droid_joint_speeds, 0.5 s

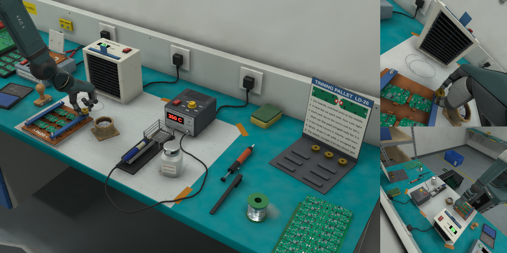R joints -21 29 135 -21 0, 468 172 48, 0 0 -100, 94 35 0, 10, tips 13 29 125, 16 62 125, 7 45 74. Torso joints 574. Base. Camera 365 -1133 917, 27 76 -60, 94 -34 0

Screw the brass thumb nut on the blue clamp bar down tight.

[0.00, 0.00, 0.00, 0.00, 0.00, 0.81, -0.020, -0.026, 0.004, 0.010, 0.026, 0.004, 0.000, 0.000, 0.000, 0.000, 0.000, 0.000, 0.000]
